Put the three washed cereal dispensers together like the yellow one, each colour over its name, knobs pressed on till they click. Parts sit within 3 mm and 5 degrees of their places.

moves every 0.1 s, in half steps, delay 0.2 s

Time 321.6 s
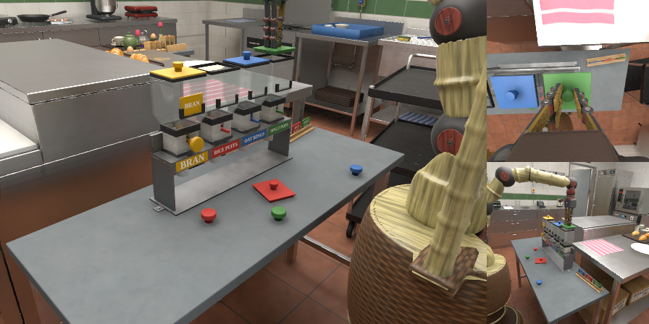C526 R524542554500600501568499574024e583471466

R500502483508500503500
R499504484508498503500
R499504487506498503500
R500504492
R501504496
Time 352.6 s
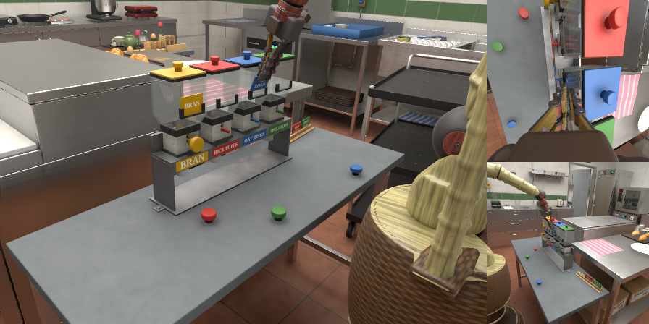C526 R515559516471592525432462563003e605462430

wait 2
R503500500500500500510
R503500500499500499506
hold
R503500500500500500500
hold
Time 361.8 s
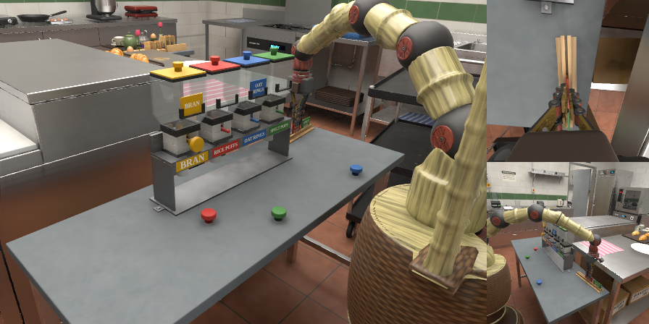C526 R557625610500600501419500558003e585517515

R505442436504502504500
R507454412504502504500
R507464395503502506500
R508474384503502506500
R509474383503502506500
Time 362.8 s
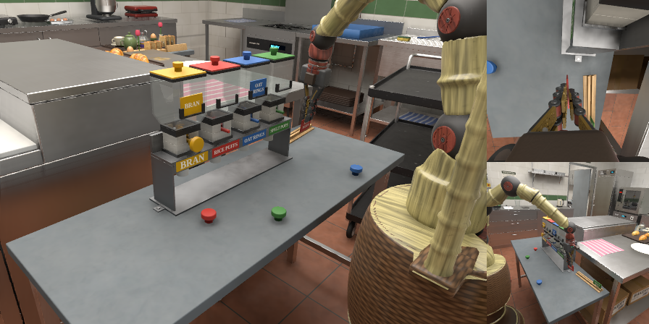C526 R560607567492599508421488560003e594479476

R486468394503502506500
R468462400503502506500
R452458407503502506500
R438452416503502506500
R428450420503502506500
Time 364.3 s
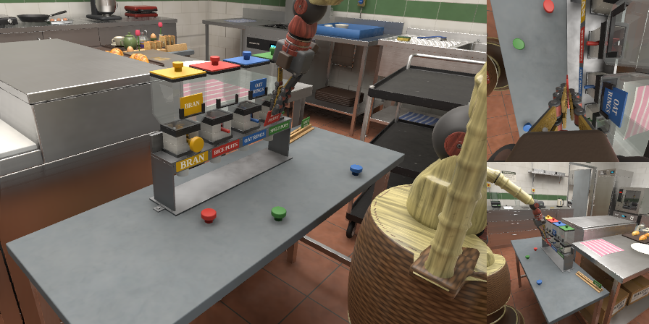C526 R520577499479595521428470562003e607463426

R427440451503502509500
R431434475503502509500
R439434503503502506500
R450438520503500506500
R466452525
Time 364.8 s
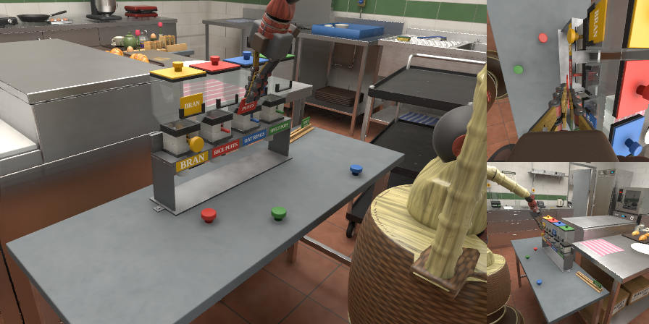C526 R502563487474593525431464563003e606462426

R478466518501500504500
R493482510
hold
hold
hold
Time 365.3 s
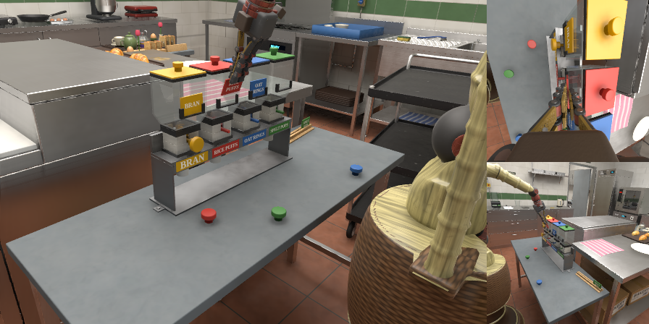C526 R495555491472592526432462562003e603461427

hold
hold
hold
R504496501
R507496502
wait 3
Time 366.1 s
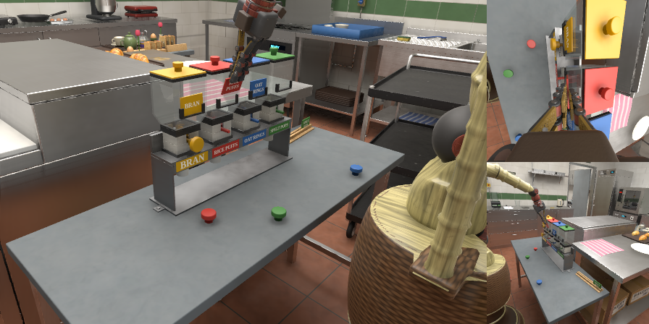C526 R496555491472592526432462562003e604461427

hold
hold
R503498500
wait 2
R503496500
hold
R501496501
R500498503497500503500
R500500506494498506500
R498504507491496508500
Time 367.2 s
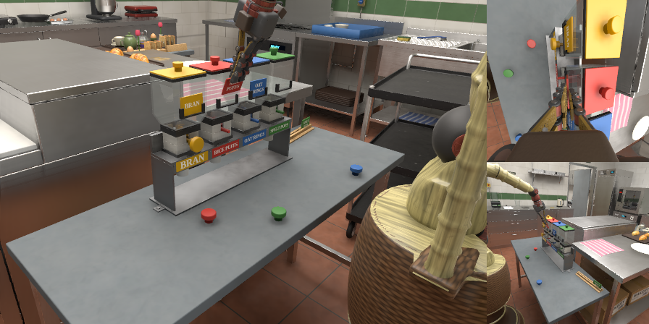C526 R495555491472592526432462562003e603461427

R497506508490496510500
R497506508493498510500
R500506506
R503504503497500503500
R504504501500500500500
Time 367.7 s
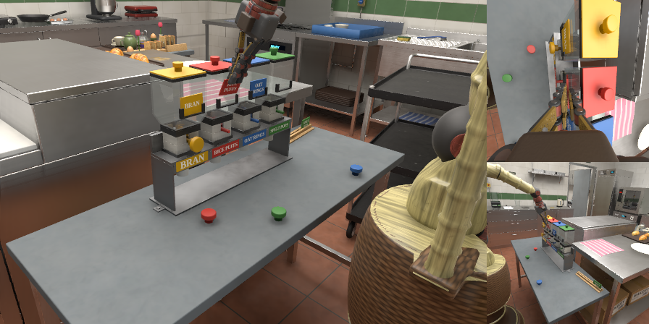C526 R494557493465592519433461563003e603462428

hold
R504500501503500497500
R503498500503502497500
R501500499504504496500
R501502499506504494500
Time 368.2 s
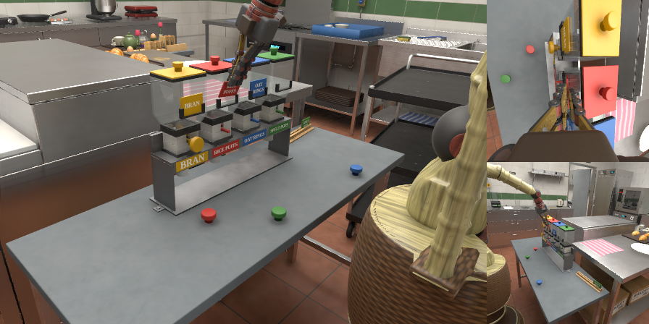C526 R494558494466592520433461563003e602462428

R500500497507504493500
R499500499507504493500
R499500499504504493500
R499500499
R501500499500500497500
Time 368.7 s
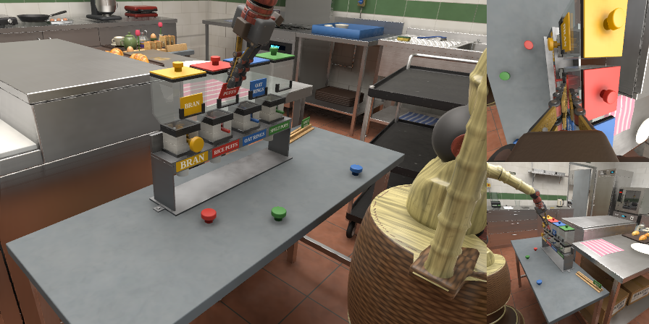C526 R493559493472592526433462563003e600462429

R501500499
R503500500499500499500
hold
R503500500
hold
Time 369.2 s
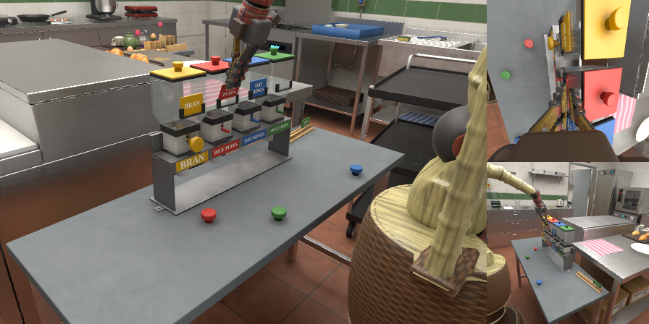C526 R493559493474593525432463564003e599462430

hold
R503500500500500500510
R503500500500500500506
hold
hold
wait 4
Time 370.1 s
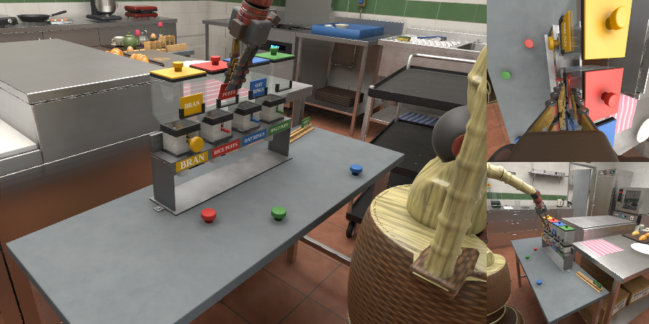C526 R493560493474593525432464564012e599462430

hold
R504494499
R506490497
R507484496
R509480494
R509482494
R509486494
R507488496
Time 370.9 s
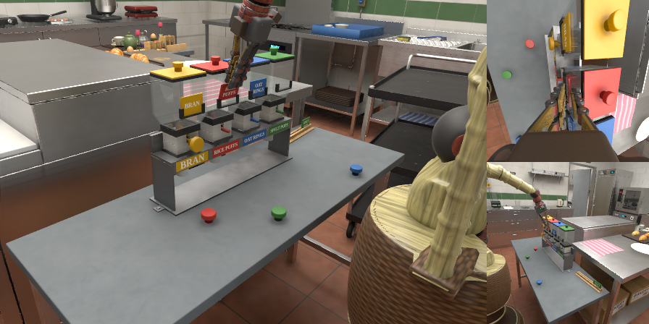C526 R494557492474593525432463564012e601462429

hold
hold
hold
hold
hold
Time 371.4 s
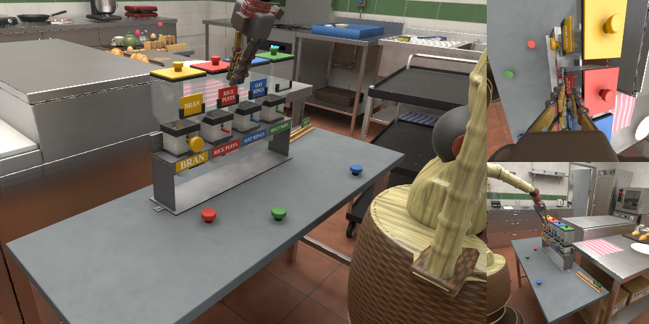C526 R494556492474593525432463564012e601462428

hold
hold
R514496506
R527496513
R548496526499498499500
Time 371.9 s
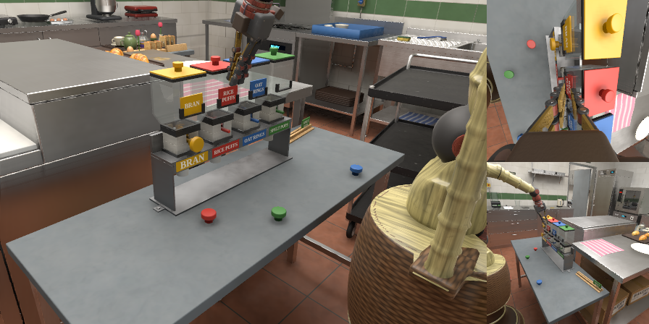C526 R494556492474593525432463564012e602462428

R566496536497498497500
R584496549496498496500
R597496554497498494500
R601498555496498493500
R599498557496498493500
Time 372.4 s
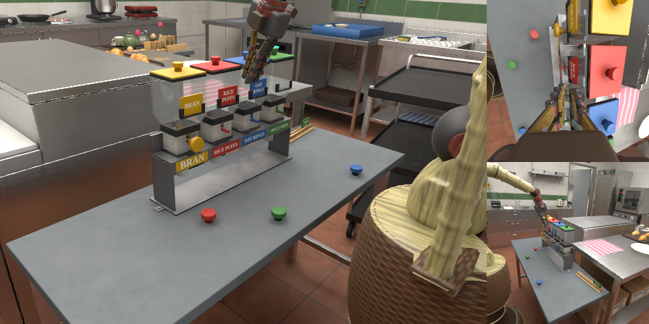C526 R509556500475594523431466564012e608461426

R597498562
R592498567497498494512
R585498574496498493500
R575498583496498493500
R565498593497500494500
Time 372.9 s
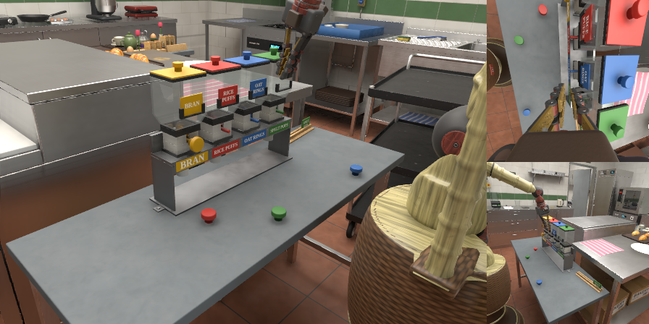C526 R533556516478596519428471563012e610461425

R562498599499500493500
R558498600499498493500
R558498600497498494500
R556498601497498494500
R556498601497498494500
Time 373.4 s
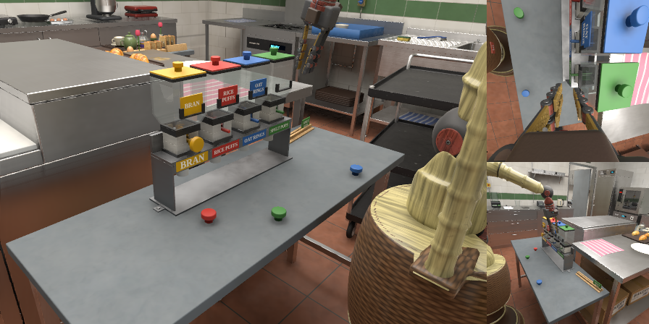C526 R548556539483597516426477563024e604462440

R554500598497498494500
R552506597497498494500
R544520591499498493500
R534536587499498493500
R520554581497498494500
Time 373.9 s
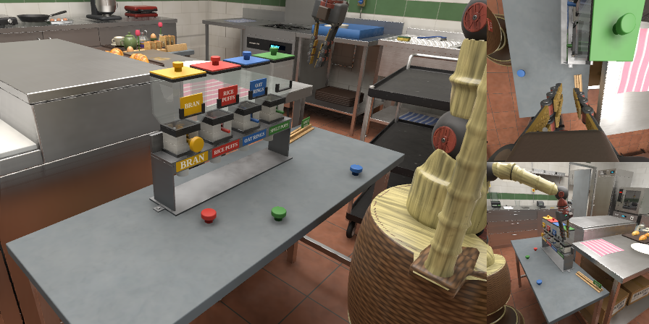C526 R562557565487598511423483562024e601467462

R511568578499498496500
R507580574499498496500
R504582571499498496500
R504582571497498494500
R503582572499498496500
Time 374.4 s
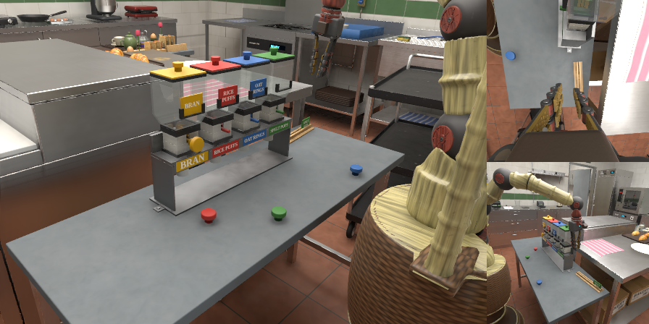C526 R566573586491599508422488561024e597480484

R503584572499498496500
R503584572499498496500
R503582572499498496500
R503582572499498496500
R503584572499498496500
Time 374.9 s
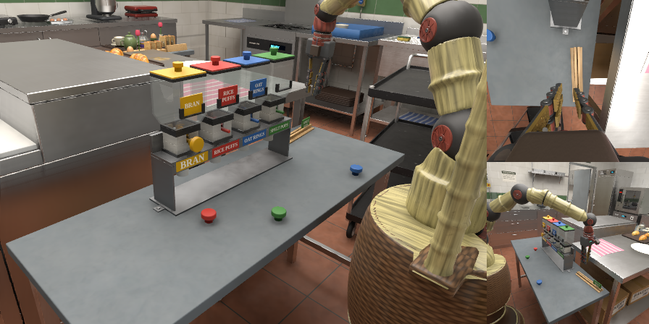C526 R568594605495600504420494560024e594499505

R502582571499498496500
R502574565499498496500
R502562554499498496500
R501544538
R500526523
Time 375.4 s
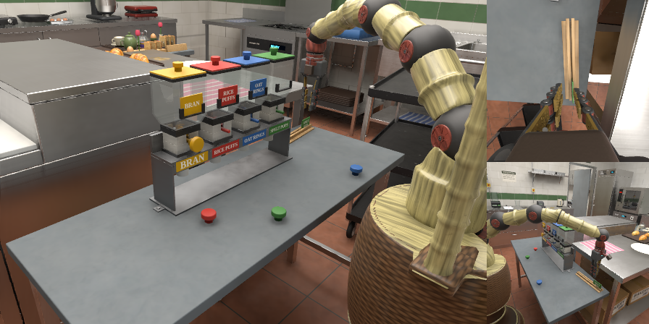C526 R569615623499600500419499558024e591527523

R498508510
R500500500501500499500
hold
hold
hold
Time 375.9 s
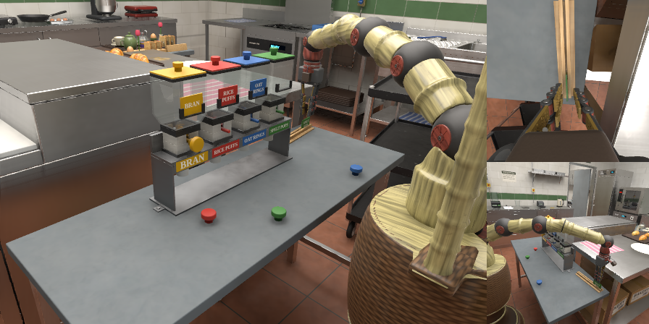C526 R569620628500600500418500558024e591534526

hold
R499496493
R497494491
R497494491
hold
hold
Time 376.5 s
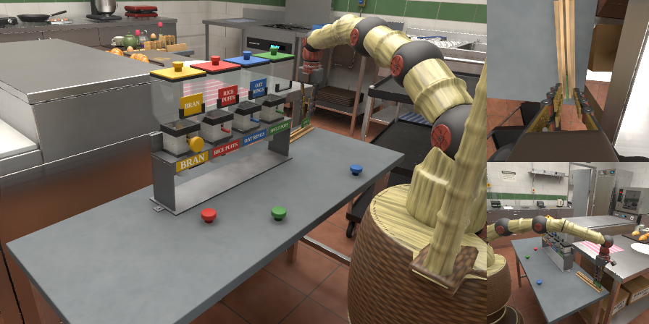C526 R569620627500600500418500558024e590533526

hold
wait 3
R501500496
R503504494
R502512493
R502516493
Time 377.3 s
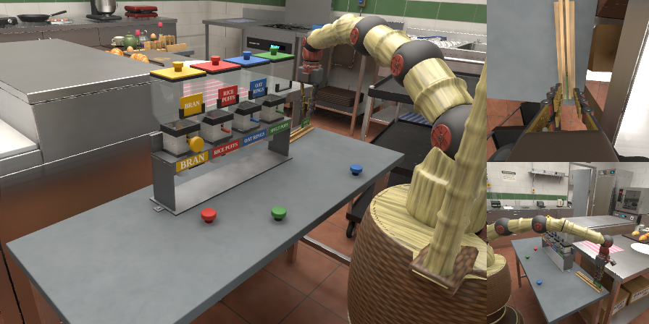C526 R569621627500600500418500558024e591533526

R500520494501502501500
R501518496
R501512496
R501508496
R500502494
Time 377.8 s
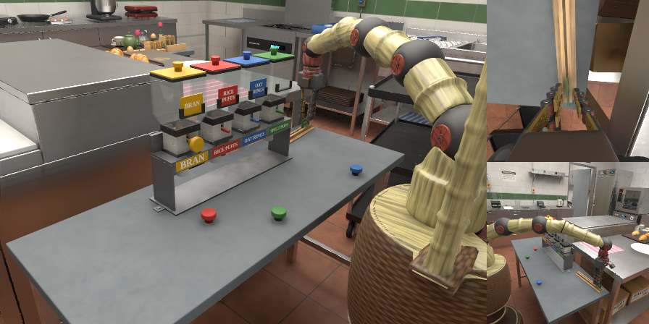C526 R569626627499600500419499559024e591534526

hold
hold
R501496496500500500476
hold
R500496497
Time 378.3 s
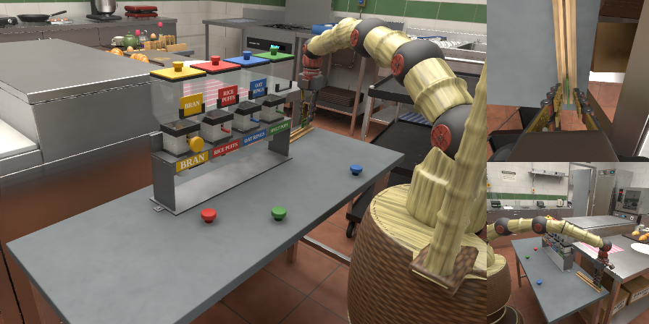C526 R569627627499600500419499559024e591535526

hold
hold
hold
hold
hold
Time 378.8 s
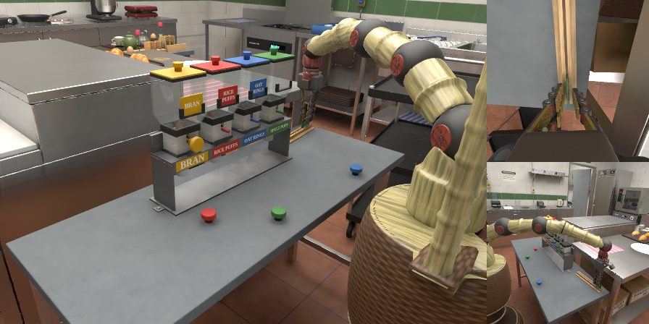C526 R569627627499600500419499559012e591535526

hold
hold
hold
hold
hold
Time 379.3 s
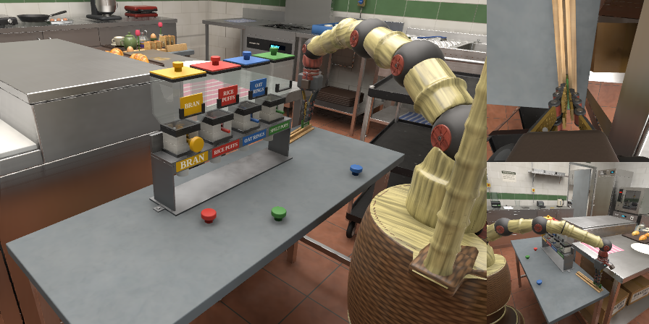C526 R569627627499600500419499559003e591535526

hold
R501488496
R503478494
R507456490
R512438483503500503500
R520414478504502504500
R527400471504502504500
